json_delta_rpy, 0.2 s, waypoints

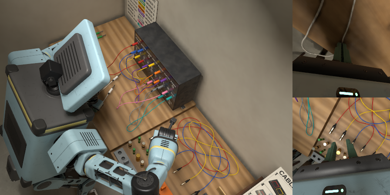R 474 -306 175, 26 27 -93, 70 -71 -1, 30. L 280 113 15, 4 3 -100, 47 -88 -1, 3. Base. Camera 10 -743 1519, 32 43 -84, 84 -53 5

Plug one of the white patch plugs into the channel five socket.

{"right": {"position": {"x": -0.1, "y": 0.1, "z": 0.2}}, "left": {"position": {"x": -0.8, "y": 0.3, "z": 0.1}, "grip": 0.00}, "base": {"forward": 0.2, "left": 0.0, "turn_left": 0.0}}
